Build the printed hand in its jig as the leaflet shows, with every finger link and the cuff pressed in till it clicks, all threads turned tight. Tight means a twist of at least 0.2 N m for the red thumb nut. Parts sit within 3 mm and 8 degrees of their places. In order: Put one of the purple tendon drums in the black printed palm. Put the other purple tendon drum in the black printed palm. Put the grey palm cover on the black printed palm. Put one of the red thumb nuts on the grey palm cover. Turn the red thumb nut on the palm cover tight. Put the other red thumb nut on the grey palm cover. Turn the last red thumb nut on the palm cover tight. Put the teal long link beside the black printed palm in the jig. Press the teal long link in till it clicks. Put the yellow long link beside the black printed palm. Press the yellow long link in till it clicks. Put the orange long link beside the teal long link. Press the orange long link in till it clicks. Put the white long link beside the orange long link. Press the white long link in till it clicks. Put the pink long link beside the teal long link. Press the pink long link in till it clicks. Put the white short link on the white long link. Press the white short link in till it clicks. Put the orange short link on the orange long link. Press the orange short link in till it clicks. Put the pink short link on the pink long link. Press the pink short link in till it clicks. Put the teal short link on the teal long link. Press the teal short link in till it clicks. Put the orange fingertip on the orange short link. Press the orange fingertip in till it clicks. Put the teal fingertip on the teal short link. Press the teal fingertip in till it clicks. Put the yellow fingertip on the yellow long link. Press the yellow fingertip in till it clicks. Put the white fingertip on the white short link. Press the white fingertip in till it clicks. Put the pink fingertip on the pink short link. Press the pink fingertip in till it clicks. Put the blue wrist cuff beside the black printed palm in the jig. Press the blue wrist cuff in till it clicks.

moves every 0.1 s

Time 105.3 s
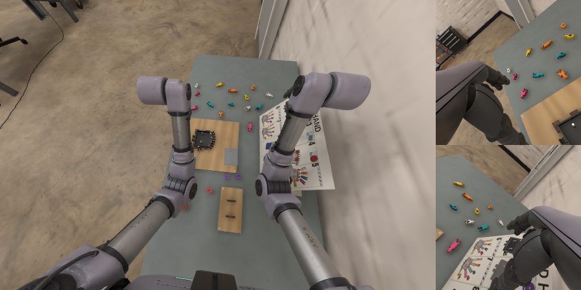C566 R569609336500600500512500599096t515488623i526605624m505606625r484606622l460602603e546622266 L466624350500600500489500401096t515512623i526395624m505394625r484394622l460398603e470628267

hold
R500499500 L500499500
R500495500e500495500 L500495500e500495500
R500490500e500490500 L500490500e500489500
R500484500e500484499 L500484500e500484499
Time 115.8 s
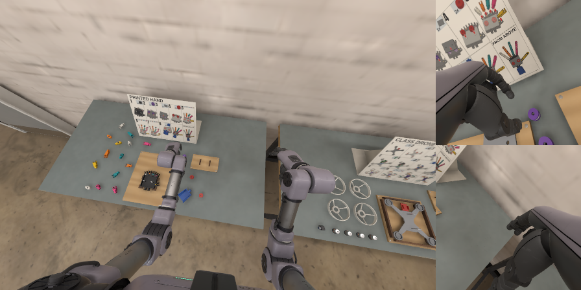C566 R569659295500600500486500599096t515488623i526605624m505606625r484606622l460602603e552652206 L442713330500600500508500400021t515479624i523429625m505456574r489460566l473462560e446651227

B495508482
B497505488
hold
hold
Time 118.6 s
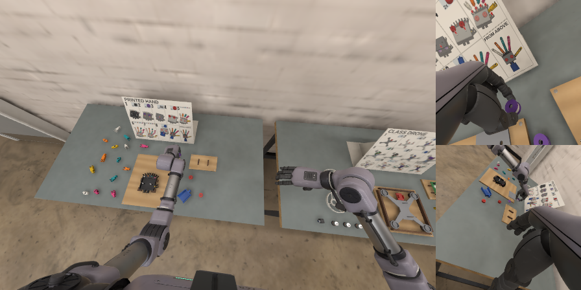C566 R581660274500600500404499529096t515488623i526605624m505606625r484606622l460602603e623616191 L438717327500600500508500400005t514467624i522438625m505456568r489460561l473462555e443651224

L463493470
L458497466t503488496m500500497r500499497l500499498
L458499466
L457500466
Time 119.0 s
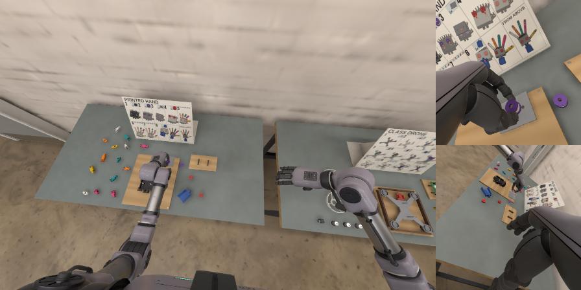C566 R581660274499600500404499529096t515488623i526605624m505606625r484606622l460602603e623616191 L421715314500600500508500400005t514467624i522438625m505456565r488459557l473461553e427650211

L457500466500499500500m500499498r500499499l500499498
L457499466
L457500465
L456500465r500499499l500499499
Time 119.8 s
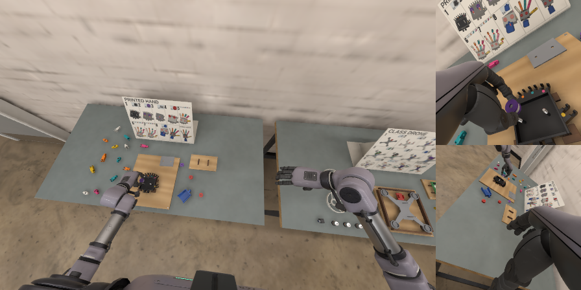C566 R581660274499600500404499529096t515488623i526605624m505606625r484606622l460602603e623616191 L388716287500600500509500400006t514467624i522438625m505455563r488457556l472460550e394632190

L495509495
hold
hold
L499500500
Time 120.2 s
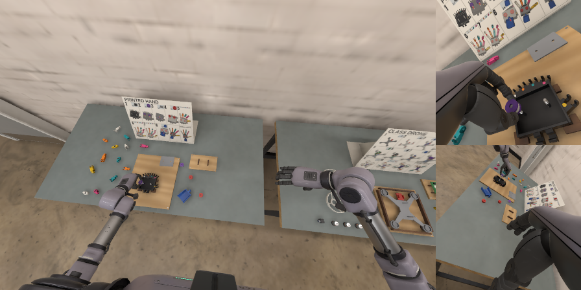C566 R581660274500600500404499529096t515488623i526605624m505606625r484606622l460602603e623616191 L386718286500600500509500400006t514467624i522438625m505455563r488457556l472460550e394632190

L500503499502500500500
L501506498504500500500
L501507498
L500507499502500500500
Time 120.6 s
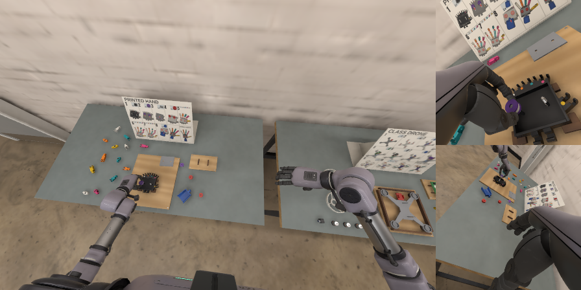C566 R581660274500600500404500529096t515488623i526605624m505606625r484606622l460602603e623616191 L386720285500600503509503400006t514467624i522438625m505455563r488457556l472460550e395633189

L500506500
L501505499
L500502500
hold
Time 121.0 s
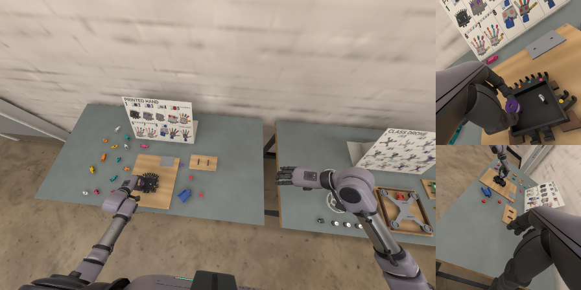C566 R581660274500600500404500529096t515488623i526605624m505606625r484606622l460602603e623616191 L386722285500600505509504400006t514467624i522438625m505455563r488457556l472460550e397634190

hold
hold
L500503501
L500506501
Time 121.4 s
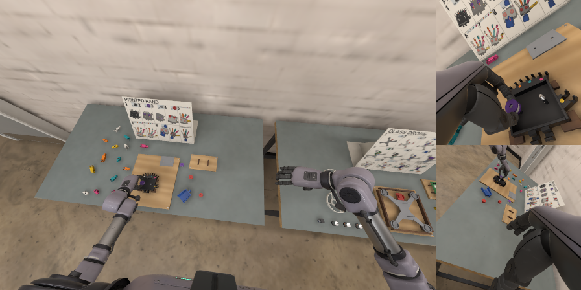C566 R581660274500600500404499529096t515488623i526605624m505606625r484606622l460602603e623616191 L386723286500600505509505400006t514467624i522438625m505455563r488457556l472460550e397634190

L501511500
L500513499
L500512499
L500508501t503491498i499510497
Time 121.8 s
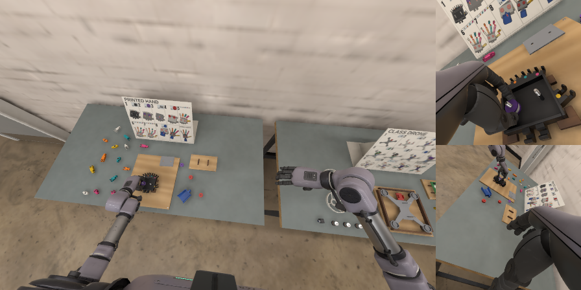C566 R581660274500600500404500529096t515488623i526605624m505606625r484606622l460602603e623616191 L386727286500600505509505400006t514467624i522438625m505455563r488457556l472460550e400637192

Lt501497499i500503499
Lt500501500i500499500
hold
Lt500501500i500499500
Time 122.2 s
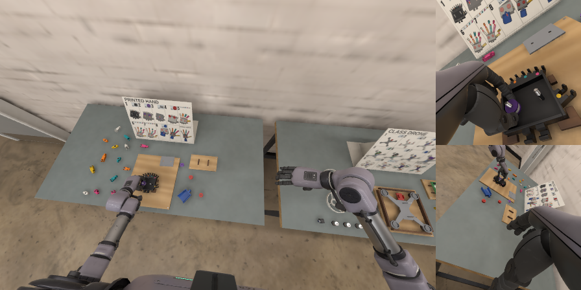C566 R581660274500600500404499529096t515488623i526605624m505606625r484606622l460602603e623616191 L386728286500600505509505400007t514468623i522436625m505455563r488457556l472460550e400637192

Lt500502500i500499500
Lt500504501i500497500
Lt500509501i501494500m500501503r500501503l500501503
Lt500511501m500501507r500501505l501502505
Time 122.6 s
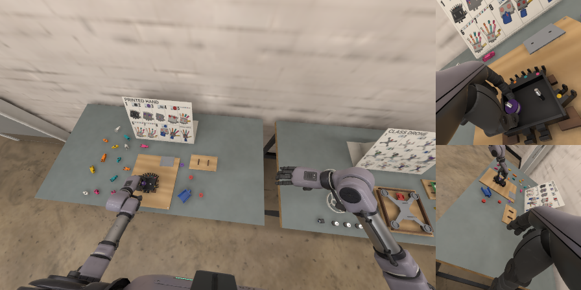C566 R581660274500600500404499529096t515488623i526605624m505606625r484606622l460602603e623616190 L386728286500600505509505400011t514470623i522432625m505456565r488458557l472460552e400637192

Lt500512501i500498500m500502507r500501505l501502506
Lt501511501m500500506r500501506l500502505
Lt501510501m500500505r500501505l500501504
Lt501509502r500501504
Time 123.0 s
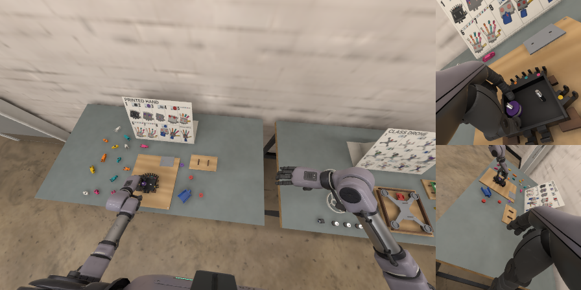C566 R581660274500600500404499529096t515488623i526605624m505606625r484606622l460602603e623616190 L386727286500600505509505400017t515476623i522431625m505457573r489459564l473463558e400637192

Ll500500502
Lr500500501
L501502496r500500501
L501495496
L501487497t500506501
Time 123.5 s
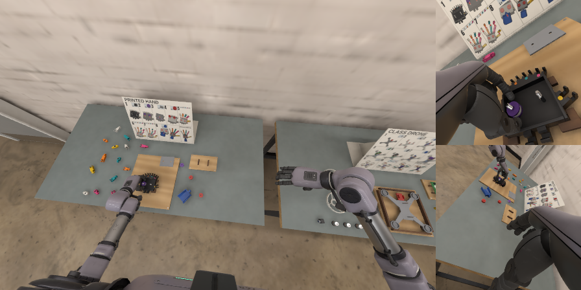C566 R581660274500600500404499529096t515488623i526605624m505606625r484606622l460602603e623616190 L387726286500600505509505400019t516478625i522431625m505457574r489460566l473462560e400637192

L503482500t499505501
L509481505500501500500t499506500i500497500
L523484513500504500500t499499499
L535487520499506500500t500496499
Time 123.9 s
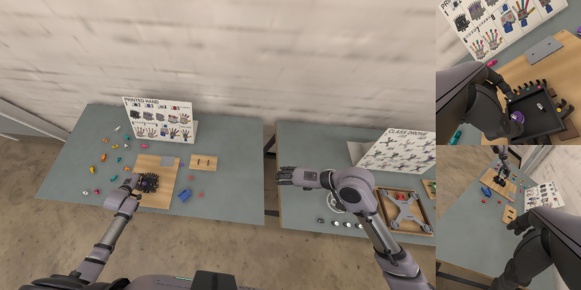C566 R581660274500600500404499529096t515488623i526605624m505606625r484606622l460602603e623616191 L391719288500600504506504400026t515484625i523429625m505457574r489460566l473462560e398635190

L545491526499508499500
L548496528499509500500
L550499529498509500500
L551499529498509500500
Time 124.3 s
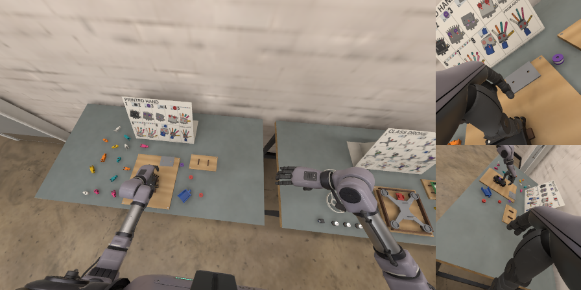C566 R581660274500600500404500529096t515488623i526605624m505606625r484606622l460602603e623616191 L411717299500600502494502400022t515479625i523428625m505457574r489460566l473462560e412644197

L551499530499509500500
L550500529499509500500
L548501527499509500500
L544502525499508500500
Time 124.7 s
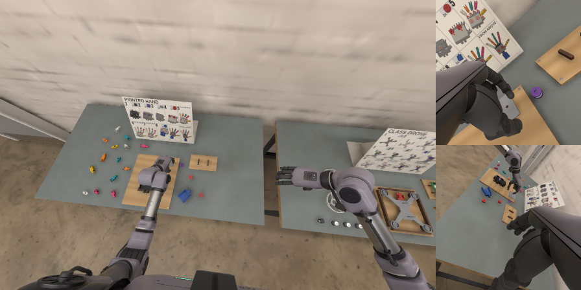C566 R581660274500600500404500529096t515488623i526605624m505606625r484606622l460602603e623616191 L432717311500600501481501402022t515479625i523428625m505457574r489460566l473462560e431651209

L532506518499506500500
L519507511
L508505504500501500500
hold
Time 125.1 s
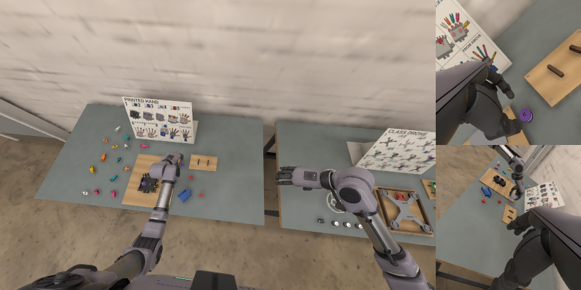C566 R581660274500600500404500529096t515488623i526605624m505606625r484606622l460602603e623616191 L442719317500600500475500403022t515479625i523428625m505457574r489460566l473462560e439652216

L500500500
hold
L500502500
L500509500
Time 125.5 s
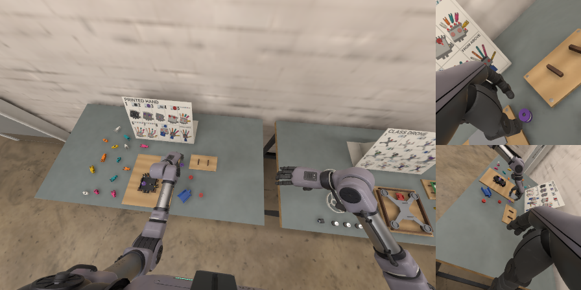C566 R581660274500600500404500529096t515488623i526605624m505606625r484606622l460602603e623616191 L442720317500600500475500403022t515479625i523428625m505457574r489460566l473462560e439652216

L499517500
L499523500
L499524500t500498500i500501500
L500518500t500495500i500504500
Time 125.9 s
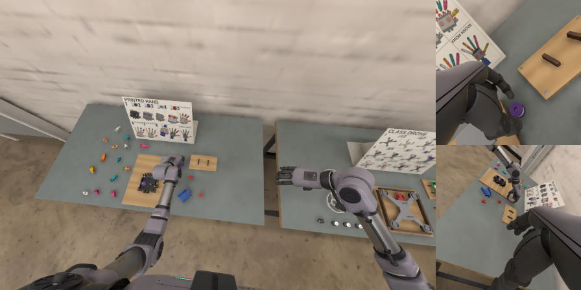C566 R581660274500600500404500529096t515488623i526605624m505606625r484606622l460602603e623616191 L442729317500600500475500403021t515478625i523429625m505457574r489460566l473462560e440652219

L500510500t500495500
L500504500t500495500i500504500
Lt500495500i500504500
Lt500496500i500504500
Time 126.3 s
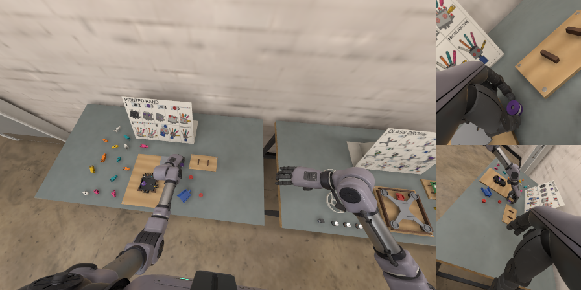C566 R581660274500600500404500529096t515488623i526605624m505606625r484606622l460602603e623616191 L442731317500600500475500403012t515472625i522434625m505457574r489460566l473462560e440651220

Lt500495500i500505500
Lt500496500i500505500
Lt499500500i500501500
Lt500495498i499505498r500500499l500500499
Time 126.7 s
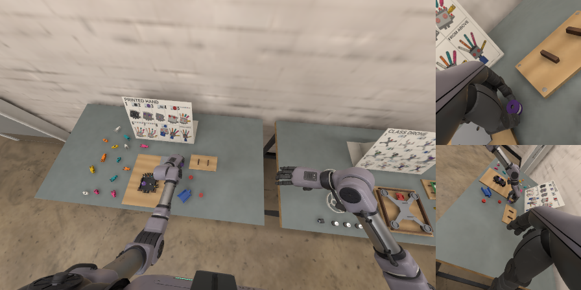C566 R581660274500600500404500529096t515488623i526605624m505606625r484606622l460602603e623616191 L442731317500600500475500403009t515471625i522436626m505457574r489460566l473462560e440651220

L500499500t501489496i499510496m500500497r500500497l500500497
L500491500t502485495i499513495
L500480500m500500497r500500497
L496470497500499500500t503488497m500500497r500500497l500500498
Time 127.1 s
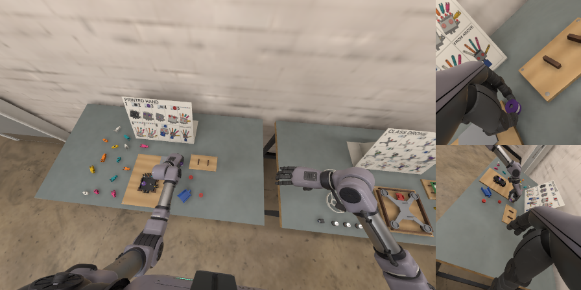C566 R581660274500600500404499529096t515488623i526605624m505606625r484606622l460602603e623616191 L442725317500600500476500403005t514467623i522438625m505457571r489460563l473462557e440652218

L491465493500498500500i499512496m500500497l500500498
L481473485500496500500m500500497r500500497l500500498
L471484479500494500500m500500497r500499497l500500498
L463494473499492499500
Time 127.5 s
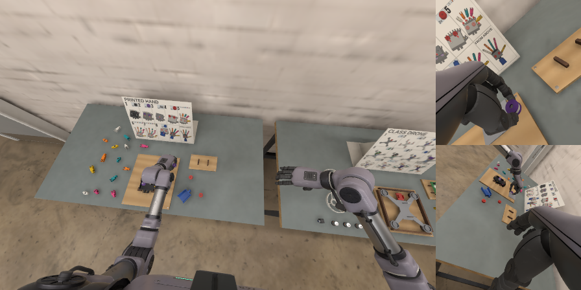C566 R581660274500600500404499529096t515488623i526605624m505606625r484606622l460602603e623616191 L432715310500600500483500402005t514468624i522438625m505457567r488459559l473462554e433651209

L459498469500491499500m500500497r500499497l500499498
L458500469500490500500
L457500468500490500500
L457500469500490500500m500499498r500499499l500499498
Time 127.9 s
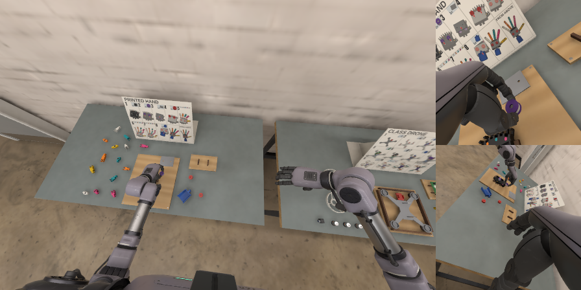C566 R581660274499600500404499529096t515488623i526605624m505606625r484606622l460602603e623616191 L415715297501600500497500400005t514468624i522438625m505457564r488458556l473461553e417646196

L459500468500491500500
L463503471500492501500
L469507477500493501500
L481511486500495500500
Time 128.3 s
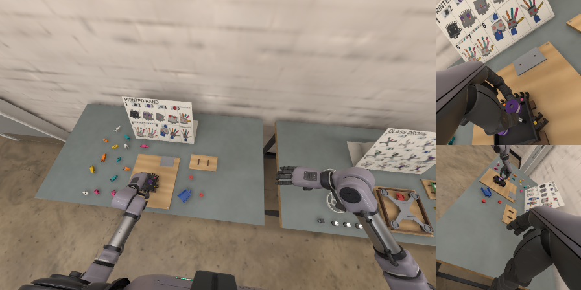C566 R581660274499600500404499529096t515488623i526605624m505606625r484606622l460602603e623616191 L400716286500600500508500400006t514468624i522439625m505456563r488457556l472461551e404637187

L492511493
L498508498
hold
hold
hold
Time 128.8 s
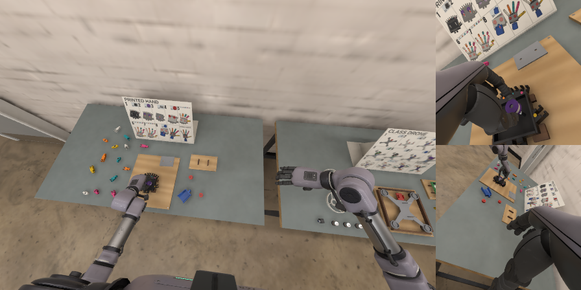C566 R581660274500600500404500529096t515488623i526605624m505606625r484606622l460602603e623616191 L399719285500600500509500400006t514468624i522438625m505456563r488457556l472461551e403637187

L500501500
L499502499501500499500
L499504499502500498500
L499506499
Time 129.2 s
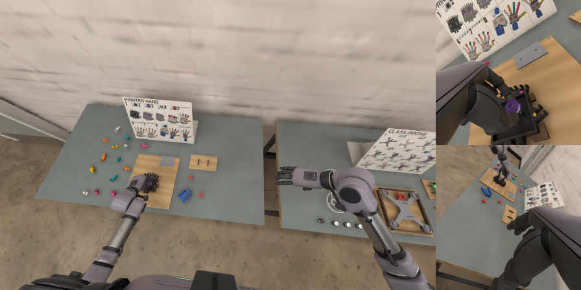C566 R581660274500600500404499529096t515488623i526605624m505606625r484606622l460602603e623616191 L398720285502600502509502400006t514468624i522439625m505456563r488457556l472461551e403637187

L500506499
L500505499t504488496l500499500
L500503500
hold
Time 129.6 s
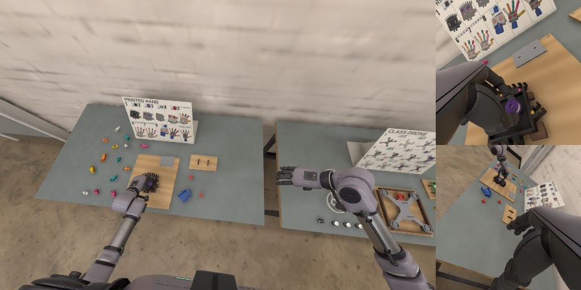C566 R581660274500600500404499529096t515488623i526605624m505606625r484606622l460602603e623616191 L398722284502600502509502400006t515468624i522438625m505456563r488457556l472460551e404638187

hold
L500503500
L500506500
L500510500
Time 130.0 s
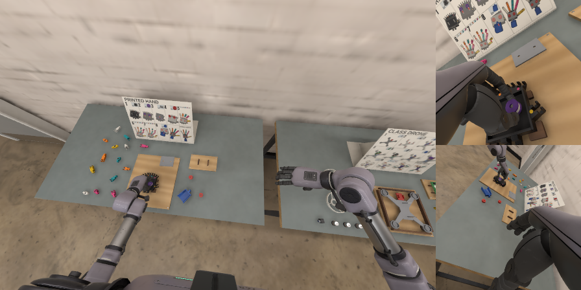C566 R581660274500600500404500529096t515488623i526605624m505606625r484606622l460602603e623616191 L398724284502600502509502400006t515468624i522438625m505456563r488457556l472460551e405638187

L500513500
L500512500
L500508500t502491498i499509497
Lt501497499i500503499
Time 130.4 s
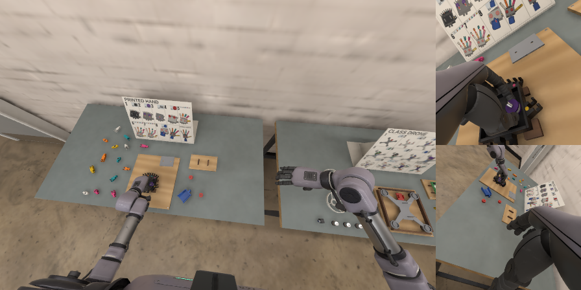C566 R581660274500600500404500529096t515488623i526605624m505606625r484606622l460602603e623616191 L398728285502600502509502400006t516468624i522438625m505456563r488457556l472460551e407640189

L500502499t500501500i500499500
hold
Lt500501500i500499500
Lt500501500i500499500
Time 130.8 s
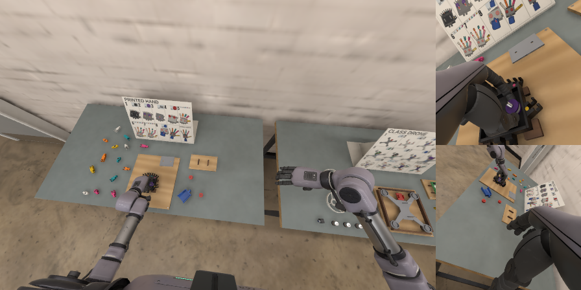C566 R581660274500600500404499529096t515488623i526605624m505606625r484606622l460602603e623616191 L398728285502600502509502400008t515469623i522437625m505456563r488457556l472460551e407640189

Lt500504500i500497500
Lt500505500i500496500
Lt500506501
Li500499500
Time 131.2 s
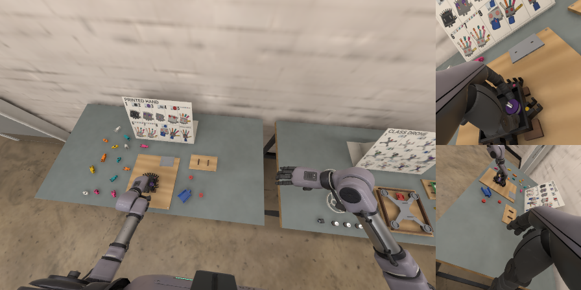C566 R581660274500600500404499529096t515488623i526605624m505606625r484606622l460602603e623616191 L398728285502600502509502400012t515471623i522433625m505456563r488457556l472460551e407640189

Lt500505501
Lt500505501
hold
Lt500505501
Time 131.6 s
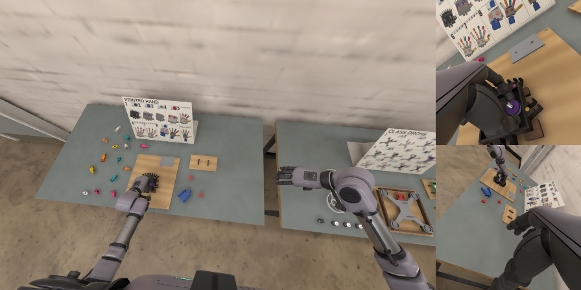C566 R581660274500600500404499529096t515488623i526605624m505606625r484606622l460602603e623616190 L398728285502600502509502400013t516473623i522433625m505456563r488457556l472460551e407640189

hold
L500500498
L500493498
L500485499
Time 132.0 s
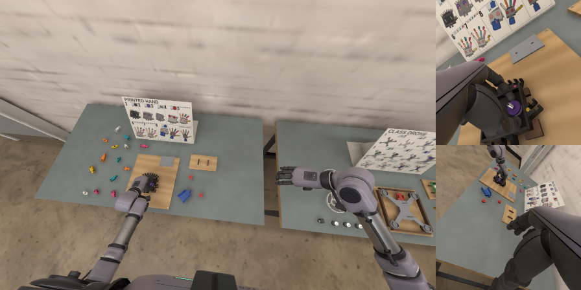C566 R581660274500600500404500529096t515488623i526605624m505606625r484606622l460602603e623616191 L399726284502600502509502400017t515476624i522433625m505456563r488457556l472460551e407640189

L500480501t499500500
L502479505t500499500i500499500m500501505r500502504l500502504
L507479514m500500506r500503506l500501504
L512481526500501500500i500498500m500500506r500503507l500501504
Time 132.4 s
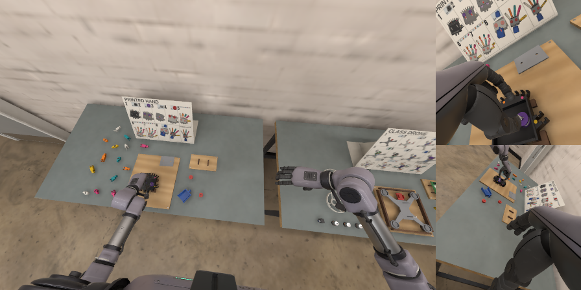C566 R581660274500600500404500529096t515488623i526605624m505606625r484606622l460602603e623616191 L400717288502600502509502400017t515476624i522433625m505456568r489460560l473461554e403637188

L518487539499501501500i500498501m500500506r500501506l500501505
L521495545499501501500m500501505
L523499547499501501500r500499503
L522499548499502501500m500500502l500500502
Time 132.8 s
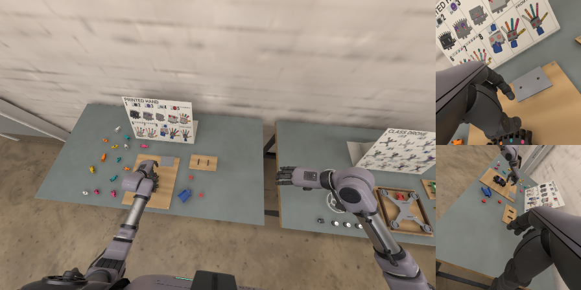C566 R581660274500600500404500529096t515488623i526605624m505606625r484606622l460602603e623616191 L409715307501600500507500400017t515476624i522431626m505457573r489460566l473462559e413645201

L522500547
L520502542
L514505528500501500500
L508506516
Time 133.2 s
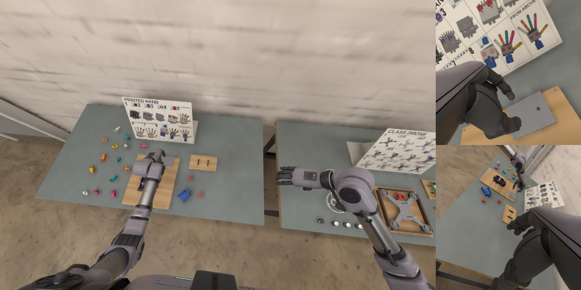C566 R581660274500600500404500529096t515488623i526605624m505606625r484606622l460602603e623616190 L416716322501600500505500400017t515476624i522431626m505457574r489460566l473462560e423649218

L502505506
L501502501
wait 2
Lt500501500
Lt500504501i501495501
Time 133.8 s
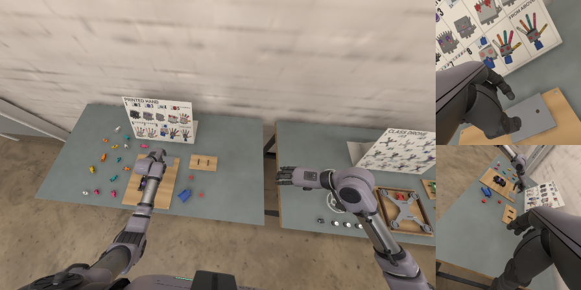C566 R581660274500600500404500529096t515488623i526605624m505606625r484606622l460602603e623616191 L417717323500600500505500400017t515476624i522431626m505457574r489460566l473462560e425650220

Lt499515502i501483502
Lt500527501i503472501
Lt500531498i503471498
Lt501523497i502481497
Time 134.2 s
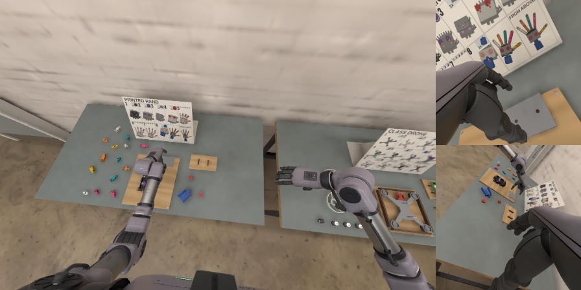C566 R581660274500600500404500529096t515488623i526605624m505606625r484606622l460602603e623616191 L417717323500600500505500400055t515500626i525404627m505457574r489460566l473462560e425650220

Lt500512497
hold
hold
Li500499500
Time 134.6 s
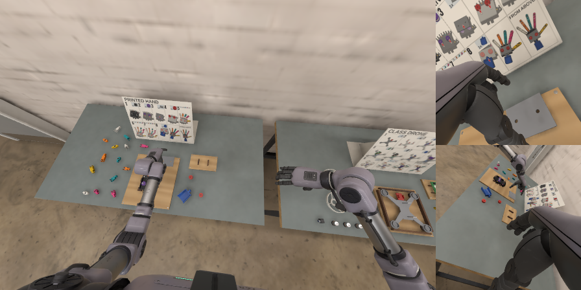C566 R581660274500600500404500529096t515488623i526605624m505606625r484606622l460602603e623616191 L417717323500600500505500400071t515512623i526396625m505457574r489460566l473462560e425650220

L500501500t500493501i500506501
L500504500t500490501i499510501
L500507500t500491501i499512501
L499511500t500493501i500504500
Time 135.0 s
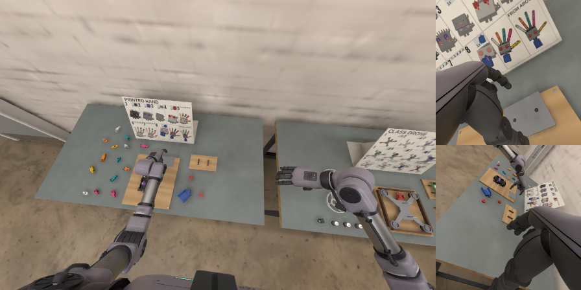C566 R581660274500600500404500529096t515488623i526605624m505606625r484606622l460602603e623616191 L417719323500600500505500400056t515502624i525406626m505457574r489460566l473462560e425650220

L499513500t500495500i500504500
L500514500500500501500t500495500
L500514499t499500500i500499500
L500515499t500499500i500501500
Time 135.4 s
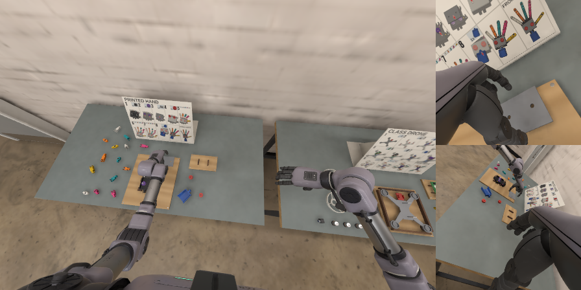C566 R581660274500600500404500529096t515488623i526605624m505606625r484606622l460602603e623616191 L416725322500600500505500400052t515499624i525407626m505457574r489460566l473462560e426650222

L499514500
L500511501t500499500
L500508500t500498500
L500505499t500495495i500504497
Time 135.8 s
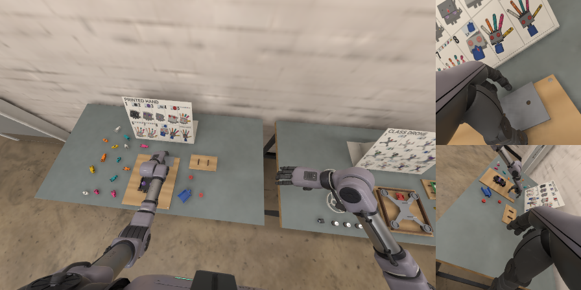C566 R581660274500600500404500529096t515488623i526605624m505606625r484606622l460602603e623616191 L416729323500600500505500400051t515498624i524409626m505457574r489460566l473462560e428650224

L500504499t500495495i500504496
L500505499t500493493i500505494
L501504500t500494493i500504493
L501504500t500494493i500505493
